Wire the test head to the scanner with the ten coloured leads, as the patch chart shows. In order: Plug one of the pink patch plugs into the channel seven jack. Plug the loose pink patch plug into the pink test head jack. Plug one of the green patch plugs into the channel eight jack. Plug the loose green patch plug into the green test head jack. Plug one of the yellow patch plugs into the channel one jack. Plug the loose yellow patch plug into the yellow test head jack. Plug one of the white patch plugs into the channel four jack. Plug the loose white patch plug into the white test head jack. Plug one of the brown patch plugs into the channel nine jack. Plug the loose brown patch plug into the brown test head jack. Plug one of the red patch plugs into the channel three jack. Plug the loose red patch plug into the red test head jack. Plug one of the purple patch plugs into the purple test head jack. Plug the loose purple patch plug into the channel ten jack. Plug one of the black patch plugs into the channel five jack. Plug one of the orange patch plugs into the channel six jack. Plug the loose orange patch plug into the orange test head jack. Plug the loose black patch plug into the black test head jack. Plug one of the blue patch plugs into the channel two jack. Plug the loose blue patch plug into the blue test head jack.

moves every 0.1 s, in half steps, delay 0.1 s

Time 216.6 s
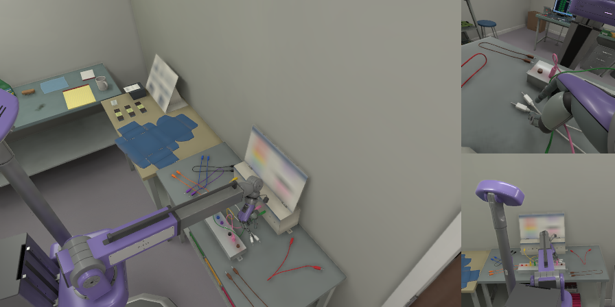C545 R517839458533590472421511440008t514529622i515567623m506536587r491531579l482532570e500787476

hold
hold
R501498494
R504500489
R511502481
R516504472
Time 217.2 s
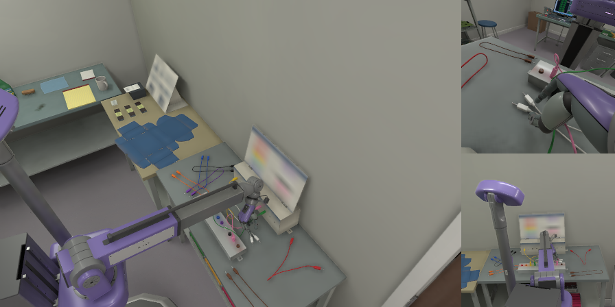C545 R517839457533590472421511440008t514529622i515567623m506536587r491531579l482532570e501788476

R521508468
R520510470
R517516475
R511520481
R505520487
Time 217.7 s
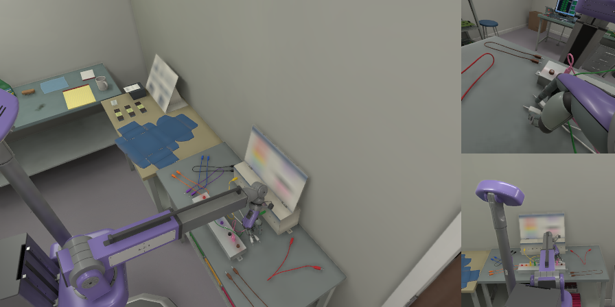C545 R522843451533590472421511440008t514529622i515567623m506536587r491531579l482532570e505790471

R501514494
R496506502
R492502507
R490498510
R490498510
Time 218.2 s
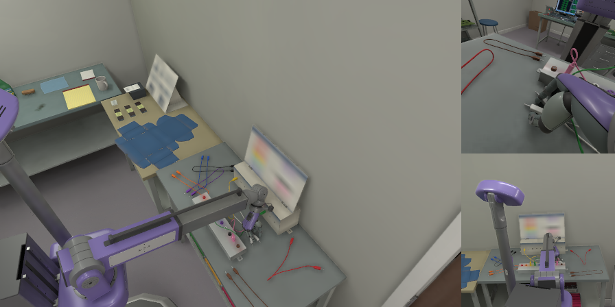C545 R522846451533590472421511440008t514529622i515567623m506536587r491531579l482532570e505793470

R491498508
R494498503
hold
R498496499
hold
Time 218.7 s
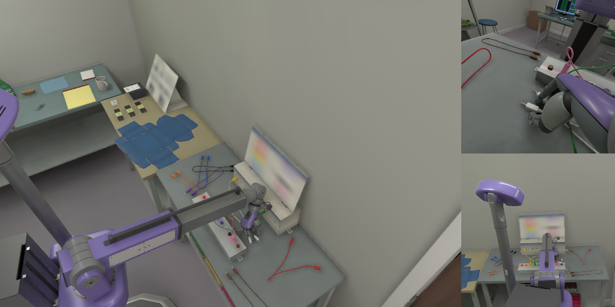C545 R520846452533590472421511440008t514529622i515567623m506536587r491531579l482532570e504793472

hold
hold
R499502497t501503500i500498500
R499504497t500504500i500496499
R499506497
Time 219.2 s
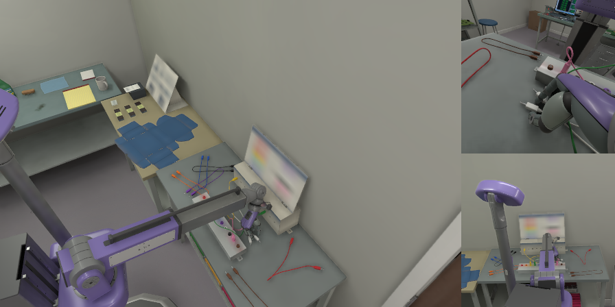C545 R520846453533590472421511440006t515530622i515566623m506536587r491531579l482532570e504794472

R498504499t500504500i500498500
R498502499t501504500i500502500
Rt500504500
Rt500503500i500499500
R499502497t500503500i500496499
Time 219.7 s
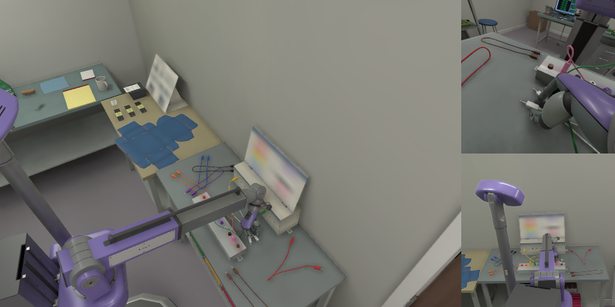C545 R520847453533590472421511440000t515536622i516562622m506536587r491531579l482532570e504794472

Rt500504500
Rt500499500i500501500
Rt501509496i501491498m500499498r500500498l501500499
Rt502519491i503481494m500498496r500499496l501499496
Rt504526487i505473490m500498496l502499496
Rm500498496r500499496l502499496
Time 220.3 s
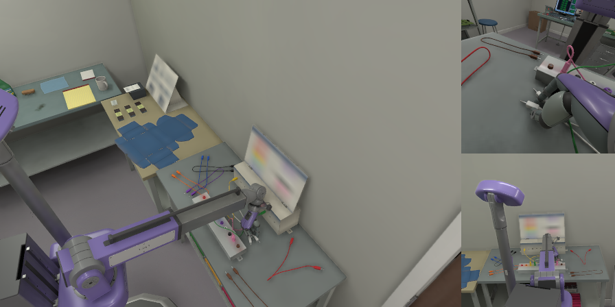C545 R520847453533590472421510440000t515538621i516560622m506536585r492531577l482532569e504794472

Rm501498496r500499496l502500496
Rt503525488i505474490m501498496r500499496l501499496
Ri505473489m500499496r500499496l501499496
R501494498t503526487m500499496r500499496l500499496
R499484497m500499496r500499496
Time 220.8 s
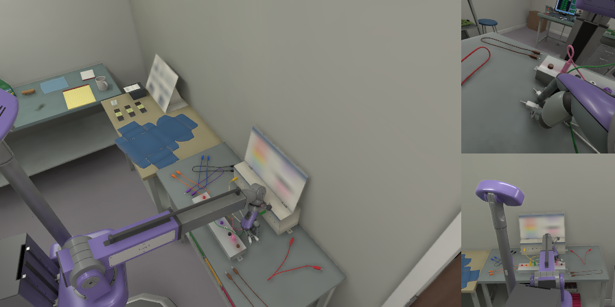C545 R520847453533590472421511440000t515539621i516560622m507533580r492529572l484530562e503795472

R497466501503496499500t503523489i504476491m500499496r500499496l500500498
R492446509505488496500t502516494i502484495m500499496r500499496l500501498
R485430521508476493500t502512496i502487497m500499496r500500496
R477424535509460492500m500499496r500500496l500501498
R472432548509446492500t502514495m500500497
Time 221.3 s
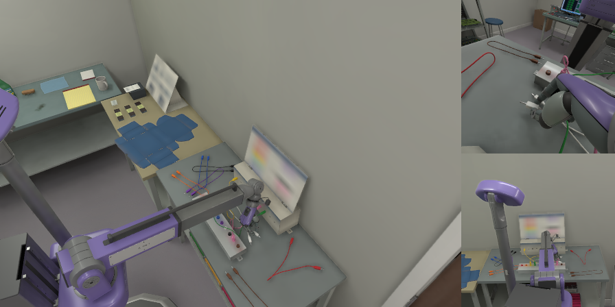C545 R519837455537590478426514434000t515538622i516560622m507532574r492528567l483531558e499785473

R469446558507438492500m500500497r500500497
R467460564501434494500m500501498r500501498
R466474566498432496500t502516494i501487496l501500501
R467482569494430499500
R468488567492432498500t503519492i502484494
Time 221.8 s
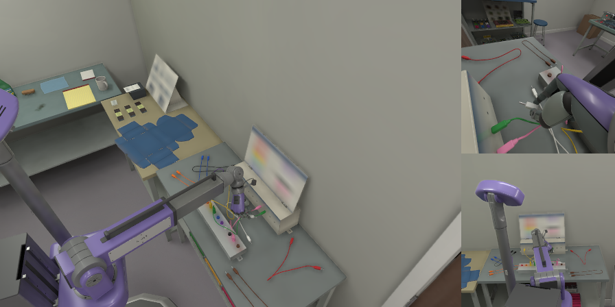C545 R513826469546589502465520409000t514537622i517559622m507532570r492529564l483531556e476774479

R468490571488432497500t503515494i502486496
R468492571486434496500t503517493i502482494
R467496576485436498500t503515494i502484495
R468500579485440498500t503517493i503482494
R478512578485450498500t503520492i503480493
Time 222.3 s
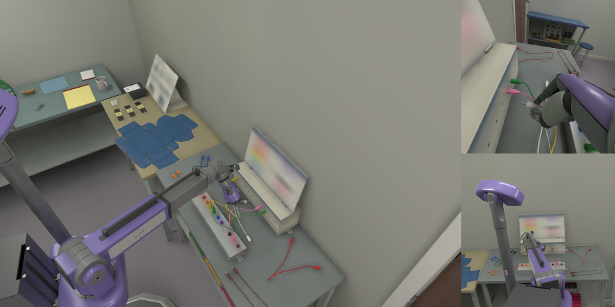C545 R505823488541589519522510403000t514538622i516559622m507533570r492529564l483531556e457774487

R494526566489466498500t504523490i504477491
R508534546494482499500t504521491i504479493
R511528525t504518492i503482494
R509518508t503513495i502487496
Rt504514495
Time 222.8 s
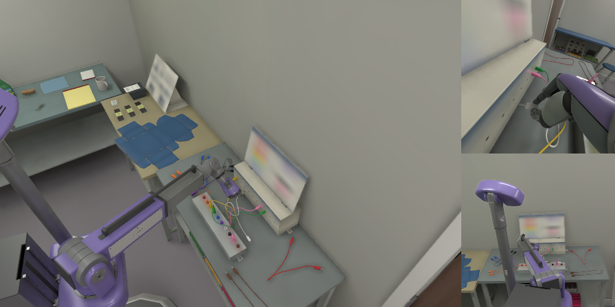C545 R503830505535591521552500415000t513538622i519558622m507533570r492529564l483531556e453781496

Ri501489497
hold
hold
hold
R503498499502508497500
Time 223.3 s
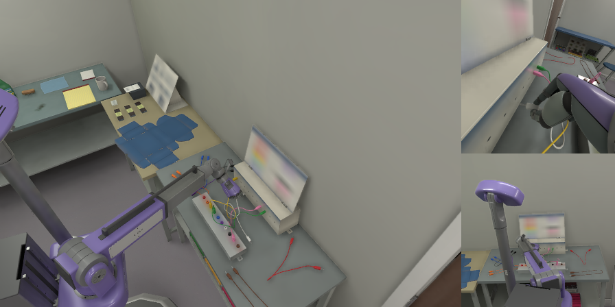C545 R504831505535591522552500415000t513537622i516558621m507533570r492529564l483531556e454782497

R504498500503514495500
R505498503504518493500
R506498501504518493500
R508498502503514495500
R508498502
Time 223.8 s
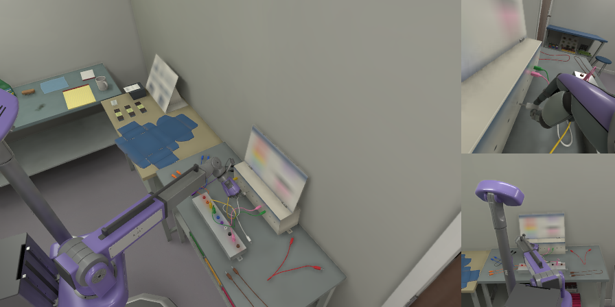C545 R505831506542589519541500409000t513537622i516558621m507533570r492529564l483531556e455783500

R507498504
R508498502
R510496503
R510496503
R507498504t505517493i502488496
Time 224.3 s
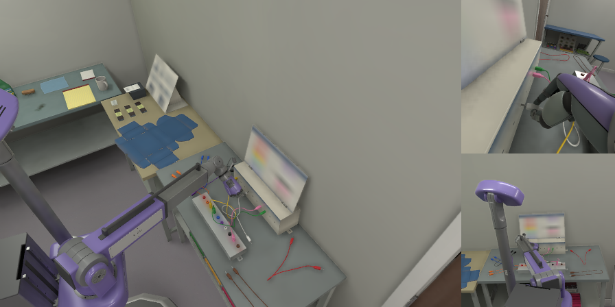C545 R507831507542589519540500408000t512537622i516558621m507533570r492529564l483531556e457783502

R499498497t506520492i502485495
Rt507520492i503482494
Rt506518492
hold
R498498499
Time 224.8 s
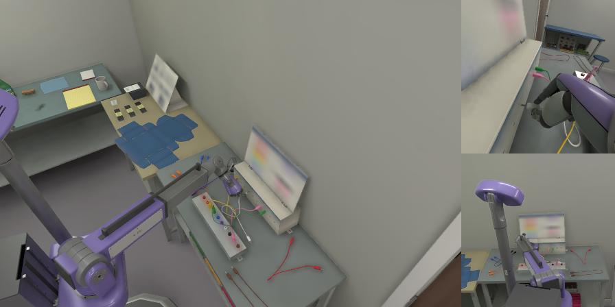C545 R507831507542589519540500408000t512539622i516560622m507533570r492529564l483531556e457783502

hold
Rt506516494i503483495
R502500501500502500500t506519492i503480493
R505500503500506500500i503479493
R506500506502510501500t507524489i505476491
